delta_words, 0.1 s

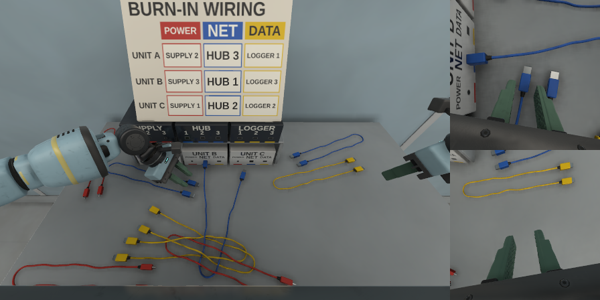R 384 347 246, -10 95 29, 94 0 34, 28. L -127 513 338, 52 85 -1, -29 17 -94, 27. Base. Head 0 48. Camera 546, 0 74 67, 100 0 0

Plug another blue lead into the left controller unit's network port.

L right 6 down 12 away 1 tipaway 0
